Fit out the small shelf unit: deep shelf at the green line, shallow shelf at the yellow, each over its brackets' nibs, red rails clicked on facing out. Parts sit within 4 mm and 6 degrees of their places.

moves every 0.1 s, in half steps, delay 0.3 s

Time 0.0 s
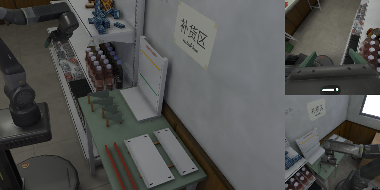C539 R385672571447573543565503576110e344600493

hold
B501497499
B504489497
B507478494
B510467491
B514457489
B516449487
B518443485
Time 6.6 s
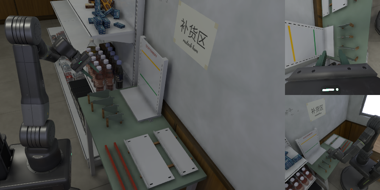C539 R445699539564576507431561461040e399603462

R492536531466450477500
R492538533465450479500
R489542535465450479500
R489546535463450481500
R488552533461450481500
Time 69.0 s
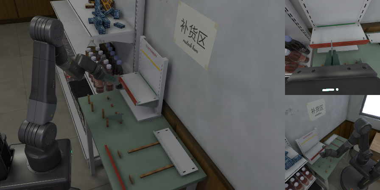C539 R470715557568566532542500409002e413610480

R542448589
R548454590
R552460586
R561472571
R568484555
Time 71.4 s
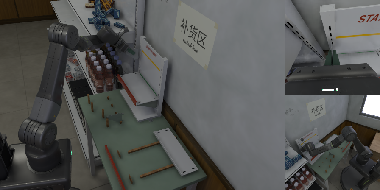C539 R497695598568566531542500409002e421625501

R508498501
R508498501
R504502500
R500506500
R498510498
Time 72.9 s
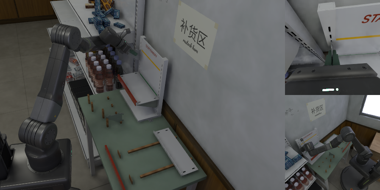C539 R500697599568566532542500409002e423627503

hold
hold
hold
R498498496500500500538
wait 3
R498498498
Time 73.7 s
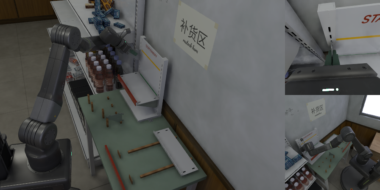C539 R500697599568566532542500409002e423627503

hold
R496496498
R485478491
R471454484
R460434477
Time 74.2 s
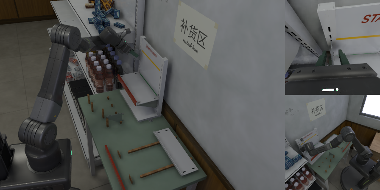C539 R499697599568566532542500409040e423627503

R456426471
R459446453
R467476429
R474508412
R475528402498500502500
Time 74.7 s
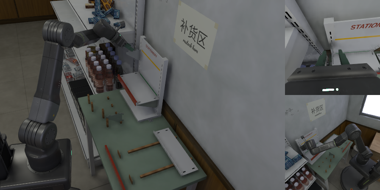C539 R491683594568566532543500410040e418620495

R477544400
R477554402
R477562406
R477564408
R478566410500500502500
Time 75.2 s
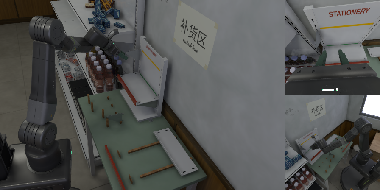C539 R484689570568566532543500410040e413610478

R480568410
R480570410
R480570410
R480570412
R480570414
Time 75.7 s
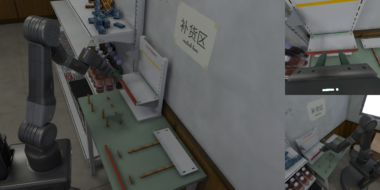C539 R478706546567567532543500410040e412605468

R480570412
R480570414500500502500
R483568425
R488568439
R497558464
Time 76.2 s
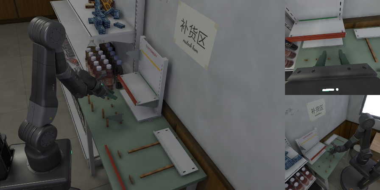C539 R473725523567567532543500409040e418605465

R505546488
R506526500
hold
hold
hold
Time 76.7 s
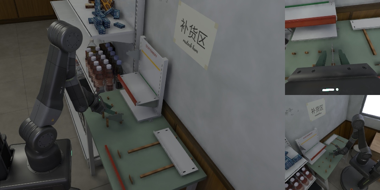C539 R471741513567567532543500410040e432611472

R500500500
R502508500
R510530503
R518550507498500502500
R521558510
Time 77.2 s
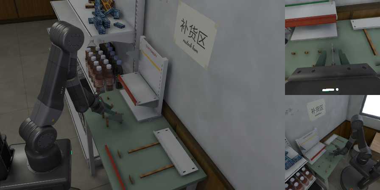C539 R472741513567567532543500410040e433612473

R519552509500502500500
R516540507
R512524505
R506510500
hold
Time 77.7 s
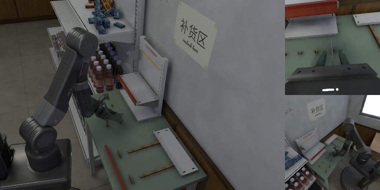C539 R476753515566568531542500409040e445622484

hold
R498498498500500500460
hold
hold
hold
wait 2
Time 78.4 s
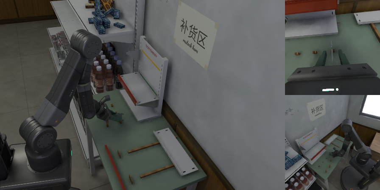C539 R477756516567568531542500409040e448626487

R500488498
R500460498
R502432498
R506414500
R514404501
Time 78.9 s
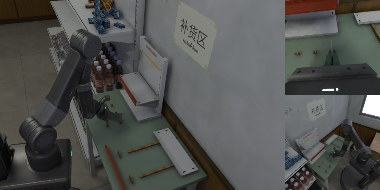C539 R477755516567568530542500409002e447625486

R522398504
R528396506
R535396509
R543398513
R553404518
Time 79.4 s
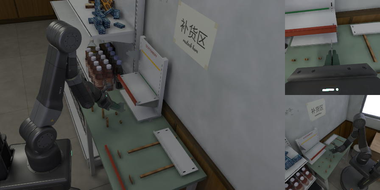C539 R480733517567568530542500409002e430609467

R563414521
R574426525
R584436530
R590446533
R592458535
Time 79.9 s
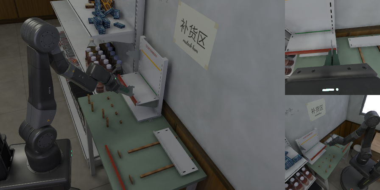C539 R491710520566568531542500409002e416602453

R590474535
R580490530
R561498522
R537500513
R516500505
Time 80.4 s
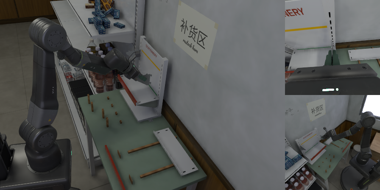C539 R516695530566568531542500409002e422605460

hold
hold
R498498496
R502498498
R506498500500498500500
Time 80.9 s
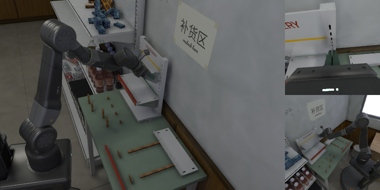C539 R525695534567568530542500409002e427608465

R510498503
R510498503
R510498503
R508498503
R506500500
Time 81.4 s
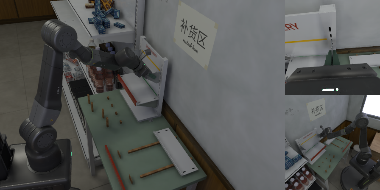C539 R527695535566568531543500410002e428608466

R502504498
R500508498
R498510498
R498508498
R498506498
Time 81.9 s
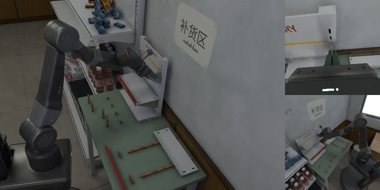C539 R529696536566568531543500409002e430609467

hold
R494502496
hold
R494502496
hold
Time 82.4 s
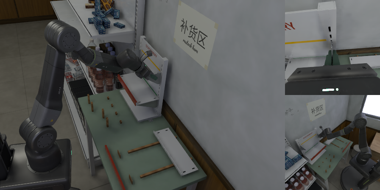C539 R529697536567567531543500410002e431609468

hold
R498498498500500500500
hold
hold
hold
R498498498500500500538
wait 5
R494490496
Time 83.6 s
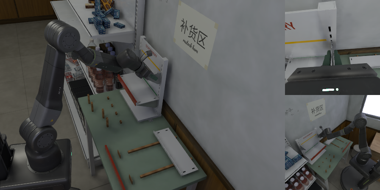C539 R529697536567568531543500410021e430609467

R481470489500500502500
R467450482
R460432477500502500500
R464430469502506502486
R488448451503518510500
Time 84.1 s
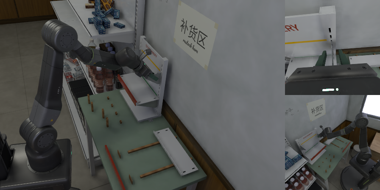C539 R527695535566568531543500410040e428608466

R511480437507530519500
R525518432508538523500
R527544430508544525500
R527562434508548527500
R525570438510548527500
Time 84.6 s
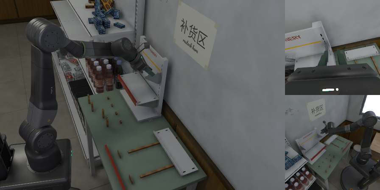C539 R523682523564573524528507404026e419604456

R522576441510548527500
R520578441510548529500
R520580443510546529500
R518580445510546527500
R518580447508548527500
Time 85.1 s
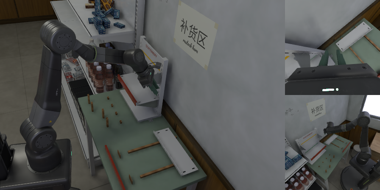C539 R530700506550586506482517403026e429607460

R516582447508548527500
R518582447510546527500
R516580447510546527500
R516578449510546527500
R515574453508542525500
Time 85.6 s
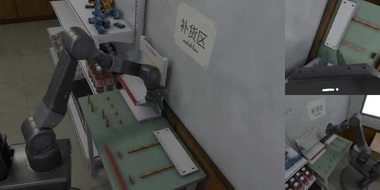C539 R535722492527596497439514422026e445614465

R515566453507536521500
R515556457505528514500
R513540465503518508500
R508526475504510504500
R503512486502504502500
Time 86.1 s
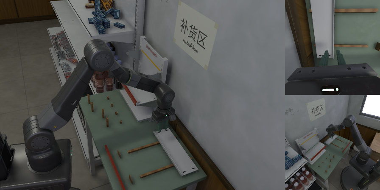C539 R540742479504600499412503452026e464626465

hold
hold
hold
hold
hold
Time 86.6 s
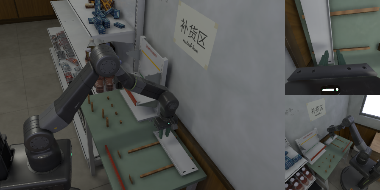C539 R542747475500600500409500458026e470630463

R498498500
R498498502
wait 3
R505514484
R512532467
R519544455
R519546453
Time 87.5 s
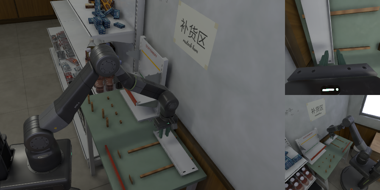C539 R542747475500600500409500458026e470630463

R515548463
R510546473
R505538486
R500526494
R498512500
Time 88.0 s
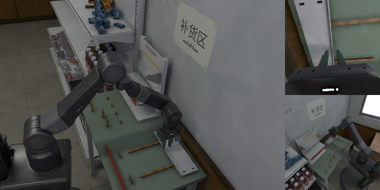C539 R546758466500600500409500458026e478637460

hold
hold
R498498500500500500474
hold
hold
hold
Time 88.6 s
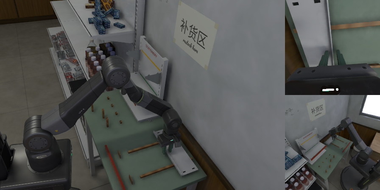C539 R547764464500600500409500458026e481640460

R498494500
R496470500
R492440499
R480414505
R465402511
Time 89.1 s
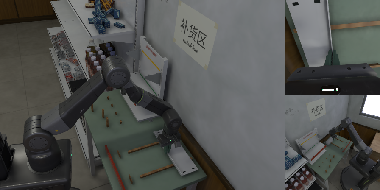C539 R547764464500600500409500458002e481640460

R448402520
R438412528
R432418531
R429420533
R429420533
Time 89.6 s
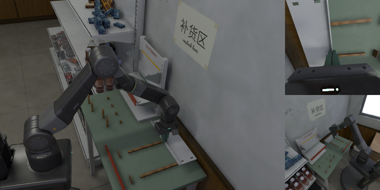C539 R540744466500600500409500458002e468627458

R429420533
R429420533500500498500
R427422535
R429422537
R431422539502500500500
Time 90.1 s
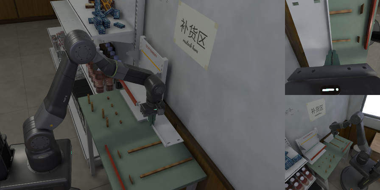C539 R522723475500600500409500458002e446613457

R435422543
R434424549
R438428558
R441432566
R448438574502500498500
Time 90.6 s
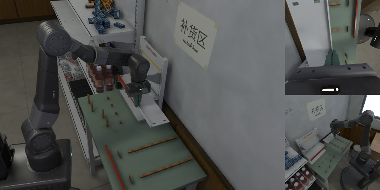C539 R503702485501600500409501458002e426604452

R456444583
R467456592
R479466601
R490480606
R500488608
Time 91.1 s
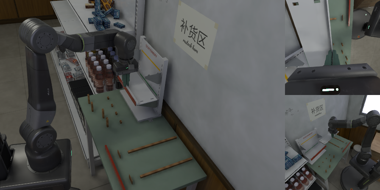C539 R488686503502600500409502458002e415602451

R506496609
R508498607
R508500605
R513502601502500498500
R528510586
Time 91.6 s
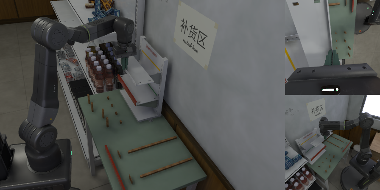C539 R486681532502600500409502458002e421607466

R541514565
R543514539
R535512519
R518504505
hold
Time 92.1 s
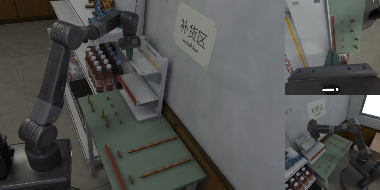C539 R492683557502600500409502458002e431618486

R498496498
hold
hold
hold
R498496496
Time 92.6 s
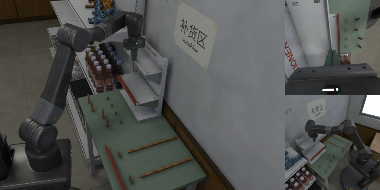C539 R497685560502600501409502458002e434621490

R498496494
hold
hold
hold
R500496498
R502500498502500498500
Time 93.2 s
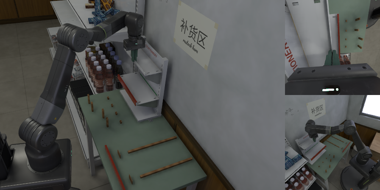C539 R497685559502600501409502458002e434621490

R502504498
R500506498
R500506500
R500508498
R498508498
R498506496
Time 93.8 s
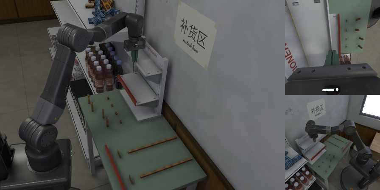C539 R498687560502600501409503458002e434621490

R498504498
hold
hold
hold
R498498498
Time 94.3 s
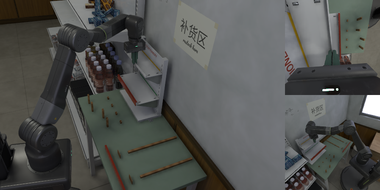C539 R498689560503600501409503458002e435622490

R498498498500500500523
hold
hold
hold
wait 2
R498492496
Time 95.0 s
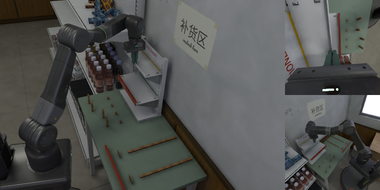C539 R498689560502600501409503458015e435622490

R498470496
R497450492
R486462469
R474490444500500500504
R466516423
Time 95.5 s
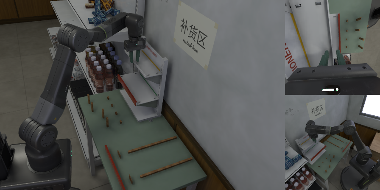C539 R498685560503600501409503458025e435622490

R460534413
R463544407
R465546405
R469546405
R475548406
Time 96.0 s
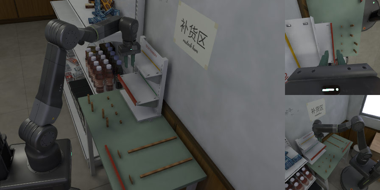C539 R491688543503600501409503458029e428612477

R479550404498498502500
R479550404
R481550404
R483550406
R485552407
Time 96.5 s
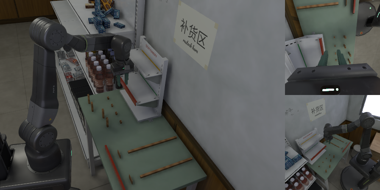C539 R484701518502600501410502457029e420605462

R487552405
R487552405
R487552407
R487554407
R487554407
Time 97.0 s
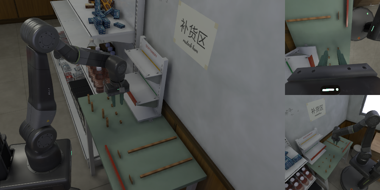C539 R480715493502600501410502457029e416602452

R487552405498502502500
R489552407
R489552409
R490550413
R496550423
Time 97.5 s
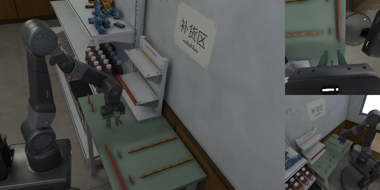C539 R476730468501600501409501458029e417602447

R505548436
R509540453
R510528469
R505516484
hold
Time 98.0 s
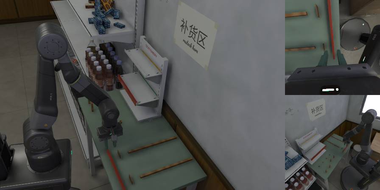C539 R475743448500600500409501458029e427604446

hold
hold
hold
hold
R500500502
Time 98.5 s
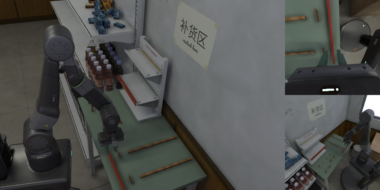C539 R477746445501600500409501458029e433605447

hold
R500500502
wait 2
R507514484
R514532469
R519544457
R519548455
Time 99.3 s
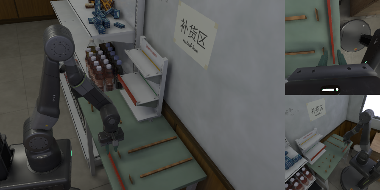C539 R477746445501600500409501458029e433606447

R515550463
R510548475
R505538486
R500526496
R498512500
